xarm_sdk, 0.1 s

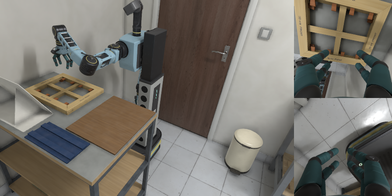R 149 -281 373, 0 0 -100, -83 56 0, 20, tips 19 -18 131, 19 18 131, -19 18 131, -19 -18 131. L 316 461 1036, 1 1 -100, 98 19 1, 65, tips 19 40 131, 19 -41 131, -19 -40 131, -19 40 131. Base. Camera -766 1330 1634, 39 -75 -53, -86 -50 8
right.set_servo_cartesian([149.5, -280.7, 373.1, 179.8, -0.1, -124.0])
right.set_gripper_position(150)
right.move_thumb(18.6, -17.9, 131.3)
right.move_index(18.6, 18.0, 131.3)
right.move_middle(-18.6, 18.0, 131.3)
right.move_ring(-18.6, -18.0, 131.3)
left.set_servo_cartesian([315.7, 460.7, 1036.1, 179.4, -0.2, 100.9])
left.set_gripper_position(494)
left.move_thumb(18.5, 40.5, 131.1)
left.move_index(18.6, -40.6, 131.2)
left.move_middle(-18.6, -40.4, 131.1)
left.move_ring(-18.6, 40.5, 131.1)
base.move(0.0, 0.0, 0.0)

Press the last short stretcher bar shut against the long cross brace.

right.set_servo_cartesian([149.3, -280.8, 373.1, 179.8, -0.1, -124.0])
right.set_gripper_position(151)
right.move_thumb(18.6, -18.0, 131.3)
right.move_index(18.6, 18.0, 131.5)
right.move_middle(-18.6, 18.0, 131.5)
right.move_ring(-18.6, -18.0, 131.5)
left.set_servo_cartesian([288.5, 455.1, 1046.7, 179.8, 0.1, 90.1])
left.set_gripper_position(493)
left.move_thumb(18.6, 40.6, 131.1)
left.move_index(18.6, -40.8, 131.2)
left.move_middle(-18.6, -40.7, 131.1)
left.move_ring(-18.6, 40.7, 131.2)
